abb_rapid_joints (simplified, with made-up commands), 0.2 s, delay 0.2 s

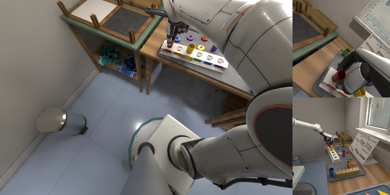R joints -50 6 103 -46 48 40, 498 424 95, 5 -1 -100, 96 29 5, 30, tips 21 40 176, 33 91 178, 9 93 178, -15 61 80, -31 59 72. Torso joints 270. Base. Camera -16 193 550, 28 23 -93, 63 -78 0
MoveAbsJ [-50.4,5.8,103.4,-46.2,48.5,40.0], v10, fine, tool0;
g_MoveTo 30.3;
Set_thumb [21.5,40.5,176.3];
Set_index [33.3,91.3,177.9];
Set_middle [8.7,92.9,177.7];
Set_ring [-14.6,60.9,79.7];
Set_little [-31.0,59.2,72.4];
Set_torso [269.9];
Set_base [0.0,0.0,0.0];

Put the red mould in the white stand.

MoveAbsJ [-50.4,6.2,104.8,-46.9,46.6,42.2], v30, fine, tool0;
g_MoveTo 14.9;
Set_thumb [22.5,52.8,173.1];
Set_index [32.5,85.4,175.9];
Set_middle [8.7,87.9,175.7];
Set_ring [-15.0,61.4,79.4];
Set_little [-30.2,58.8,72.4];
Set_base [-0.1,0.1,0.0];
